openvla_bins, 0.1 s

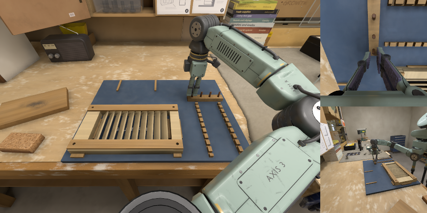R 139 -71 599, 0 72 69, 0 69 -72, 16. Base. Head 0 44. Camera 433, 0 -72 -69

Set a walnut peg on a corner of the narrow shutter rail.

128 128 128 128 128 128 1 128 128 128 128 128
